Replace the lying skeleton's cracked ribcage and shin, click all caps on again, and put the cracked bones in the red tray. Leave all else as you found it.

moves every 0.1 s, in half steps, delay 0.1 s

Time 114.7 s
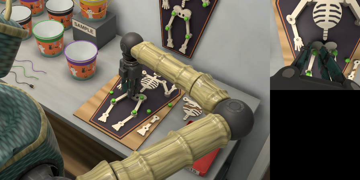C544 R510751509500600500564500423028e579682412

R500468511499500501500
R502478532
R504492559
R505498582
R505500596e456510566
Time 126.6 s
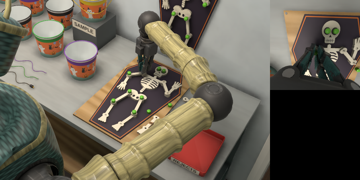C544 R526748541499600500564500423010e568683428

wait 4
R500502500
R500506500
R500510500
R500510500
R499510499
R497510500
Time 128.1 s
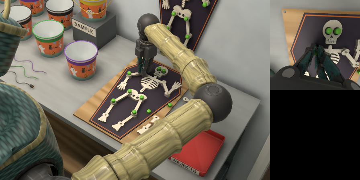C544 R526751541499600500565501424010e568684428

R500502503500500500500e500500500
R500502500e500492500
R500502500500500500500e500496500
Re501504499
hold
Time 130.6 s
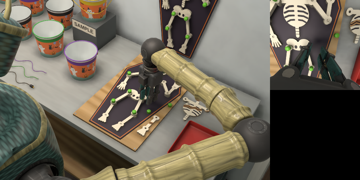C544 R529747493500600500565500424029e589679389

R501518473
R500506492
hold
R500500500
hold
hold
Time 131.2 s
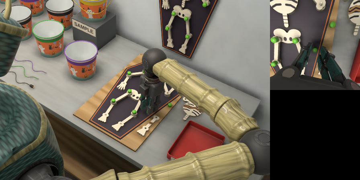C544 R529750485500600499565500424029e591681383

hold
R497514500500502500500
R497526500
R500526500
R500518500
hold
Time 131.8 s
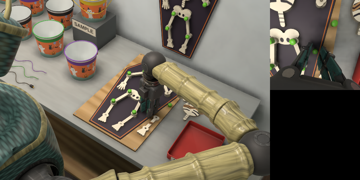C544 R529754485500600499564499423029e591682384

hold
R500500500500500500472
hold
hold
hold
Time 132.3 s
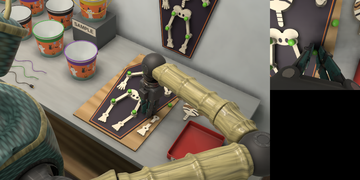C544 R529755485500600499564500423011e592683384

hold
hold
R505480515
R512462534
R523460557e489488531
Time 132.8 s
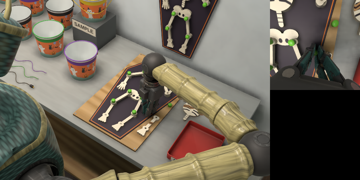C544 R530755485500600499564500423010e591682384

R532472577e485498544
R536488587
R538498594
R536502593
R536502590
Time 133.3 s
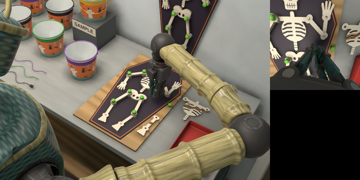C544 R538748507499600498564499423010e586681398

R534502580
R528502569e477510544
R518502542e486512526
R507502518
R503498506
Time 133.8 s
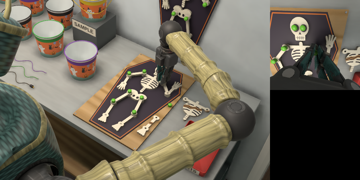C544 R546748526499600499564500423010e580682411

hold
hold
hold
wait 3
R500502500
hold
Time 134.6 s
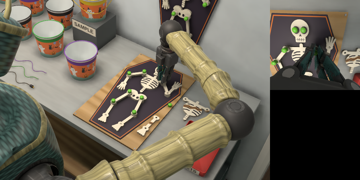C544 R546748526500600499564500423010e579682411

R500506500500498500500
R499508499
R499510499
R500508500
R500512500
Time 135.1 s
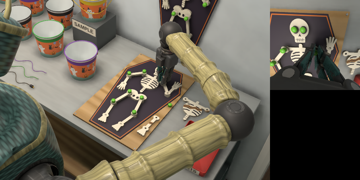C544 R546750526500600500565500424010e580683411

R500512500
R499510501
R499514501
R500518500
R499522499
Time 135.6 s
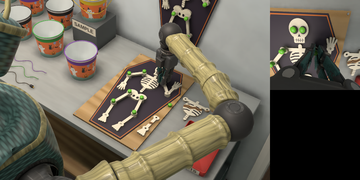C544 R546751526500600500565500424010e579684412

R499528499
R500530500
R501502501500500500500
R500502500
hold
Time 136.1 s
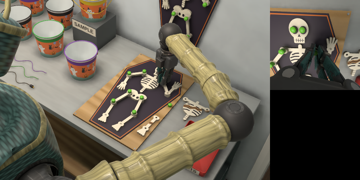C544 R546751526500600500565500424010e580684411

R500502500500500500500
hold
hold
R500502500500500500518
R499502499
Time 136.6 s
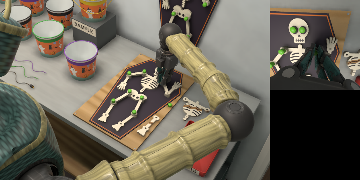C544 R546751526500600500565500424010e580683411

hold
hold
hold
R500490500
R500474500499500501500
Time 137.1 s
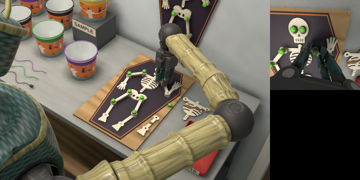C544 R546751526500600500565500424028e580683411

R501470487
R504482470
R509494442
R512500415
R515504398
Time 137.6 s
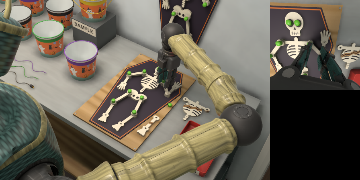C544 R548747517500600499565500424029e583681405

R516508396e539510404
R512516415e531516419
R507524440e519512446
R502520469
hold
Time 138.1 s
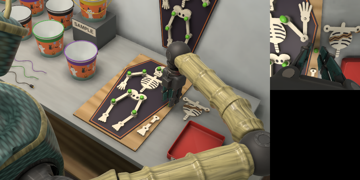C544 R551751495500600500565500424029e592682384

hold
R500500500
hold
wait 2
R500512500
R501522501
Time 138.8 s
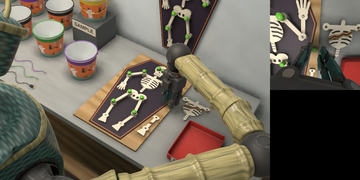C544 R551751495499600499565500424029e592682383

R501522501
R500516500
hold
hold
hold
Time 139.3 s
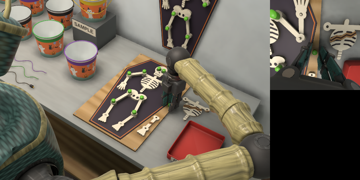C544 R551755495500600499565500424029e592684383

R499502501500500500472
hold
R500502500
hold
hold
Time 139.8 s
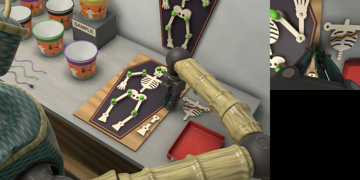C544 R551756495500600500565500424011e592684383

hold
R499482510
R496464521
R495460540
R493470554
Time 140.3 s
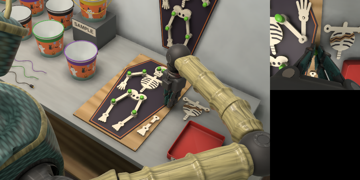C544 R551752497499600499565500424010e591682385

R493488554
R493498545
R495502528
R499500513
hold
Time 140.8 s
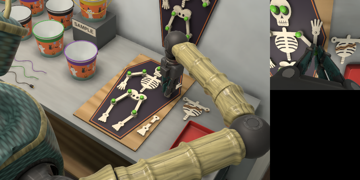C544 R550748509499600499565500424010e587680396

hold
hold
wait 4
R499502501
R499504501500502500500
R497506500e501512499
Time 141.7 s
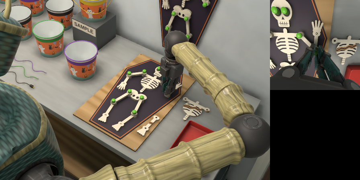C544 R550749510499600499565500424010e587681396

R499506499
R500508500
R499508501
R499510501
R500510500
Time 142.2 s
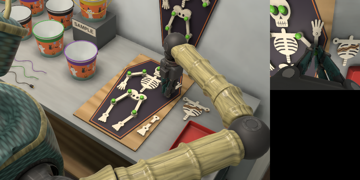C544 R549751510500600499564500423010e587683396

R500510500
R500516500
R500520500
R499524499
R499526499
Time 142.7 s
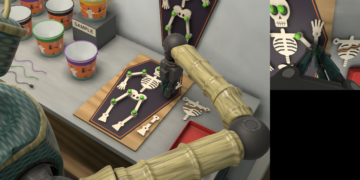C544 R550751510500600500564500423010e587683396

R499530499
R501502501
R500502500
hold
hold
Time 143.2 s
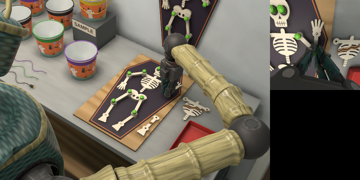C544 R550751510499600499564500423010e587683396

R499502501
hold
R500500500
hold
hold
hold
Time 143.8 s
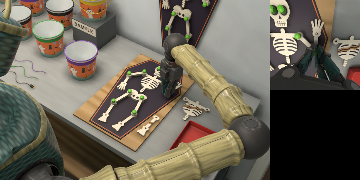C544 R550751510499600499564500423010e587683396

R500500500500500500518
hold
hold
hold
R499496501
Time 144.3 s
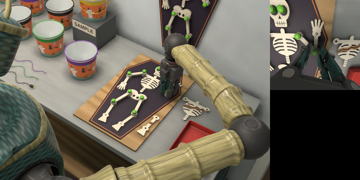C544 R550751510499600499564500423029e587683396

R499484501
R497474497
R491478483500498500500
R484490465500494500500
R470498438500490500500
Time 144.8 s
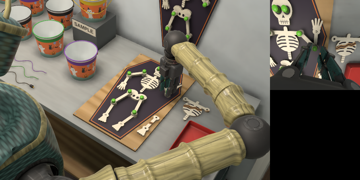C544 R548747507499600499565500424029e587680395

R461502416500488500500
R455508405499486501500e522510433
R455516405499486501500
R454520403499486501500
R454516409499486501500
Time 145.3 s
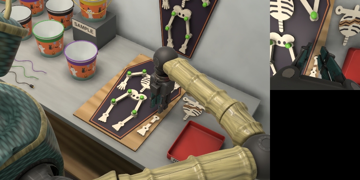C544 R538750484500600500573500432029e592681380

R464512427499490501500
R478506454499494501500
R490502479
hold
hold
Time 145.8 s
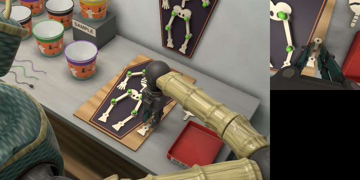C544 R531752471499600500578501437029e595681369

hold
hold
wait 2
R499510501e500512503
R499520501e501516501
R499520501e501516501
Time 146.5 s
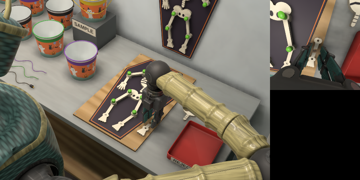C544 R531752471499600499578500437029e595682370

R499514499e501508499
hold
hold
hold
R499500501500498500472
hold
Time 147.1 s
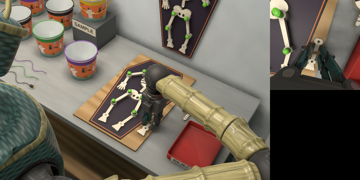C544 R531756471499600499578501437028e595684370

hold
R500500500
hold
hold
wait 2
R506480494500506500500
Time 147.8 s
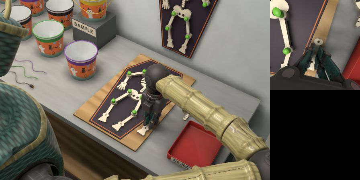C544 R531756471499600500578501438011e595684370

R512460484499516499500
R527452465499532499500
R543460449500548500500e508486425
R555476436500558500500e508494408
R556494432499562499500e505498408
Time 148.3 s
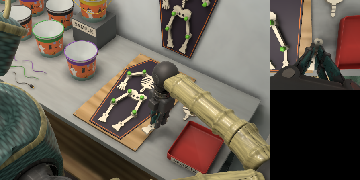C544 R539746462499600500558501418011e596679359

R556500432499564499500e502504405
R555500434499564501500
R555504434499562501500
R556506435499562499500
R554504435499562499500
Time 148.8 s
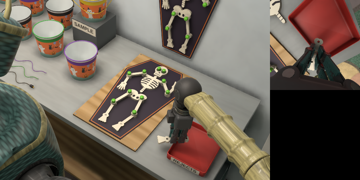C544 R554747444499600500502500400011e596680333

R552502437499558499500e485512420
R540500452499544499500
R528502468499530499500
R512500484499516499500
hold
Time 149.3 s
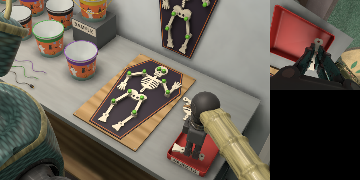C544 R565748430499600500460499408011e593682314

hold
hold
hold
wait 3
R499514501
R496528502
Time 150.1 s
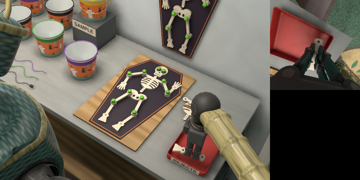C544 R566747430500600499460499409011e593682314

R496536502
R496536502
R496528502
R497516500500500500511
hold
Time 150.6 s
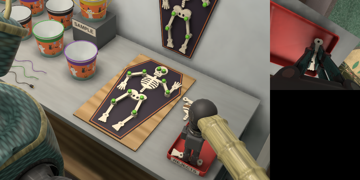C544 R565756431500600499460499409011e594684315

hold
hold
hold
hold
R499480501
R500460503e500494494
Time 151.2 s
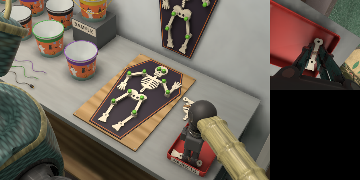C544 R565756430499600499460499409022e594685315

R500448506500496500500
R502452513500490500500
R507470542500472500500
R509490572500454500540
R513500593500440500540
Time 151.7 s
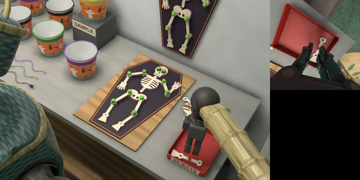C544 R566746437499600500474500403023e594681318

R514500599500434500540e512496600
R514500602500432500540e509502603
R514502604500430500527e507502597
R515502606503430500500e501500598
R515504606503430500500e497504599
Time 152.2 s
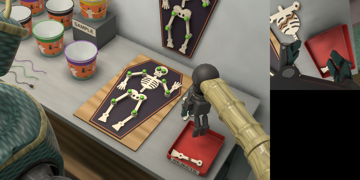C544 R569746461499600498529499404091e597680345

R515522603501432499500e494514599
R514540599501436499500e491520594
R510544579501448499500e492524570
R508532552503464500500
R505516527504482498500
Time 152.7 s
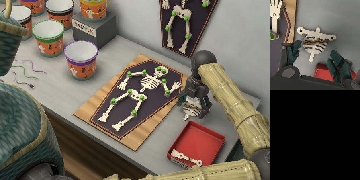C544 R573754488499600498580500440090e595684370

hold
R500500500501500499500
hold
hold
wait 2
R499510499
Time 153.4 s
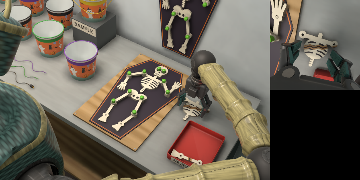C544 R573755491499600500583500444090e594685373

R499520499
R500520500
R500512503500502500493
R500506503
R502502504500500500500
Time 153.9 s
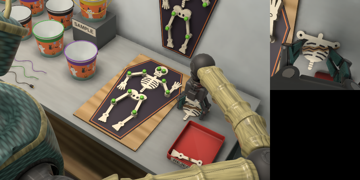C544 R573759491499600499582500443083e594687373

R502500504
hold
hold
R500498500500500500460
R500498500500500500460
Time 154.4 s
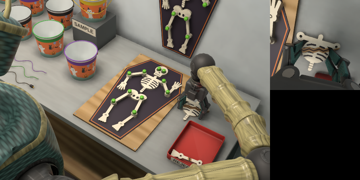C544 R574759491499600499582500443082e594687374

R500498500500500500460
R500500500500500500490
R500500500500500500490
R500500500500500500490
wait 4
R500480497
R500460489
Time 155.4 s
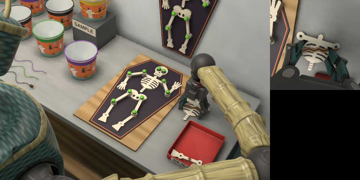C544 R574759491499600499582500443076e594687374

R499446466
R499450441
R501468421
R502490408e509504412
R502500402
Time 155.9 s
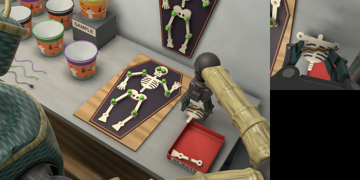C544 R574748477500600500582500443076e596681362

R501502401
R501500407
R501500412
R501500432
R500500456
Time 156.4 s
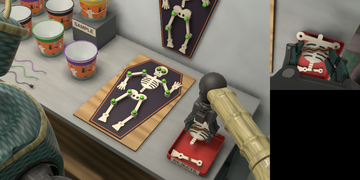C544 R575748452499600500582501443076e597682336

R500500480
hold
hold
hold
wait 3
R497514500
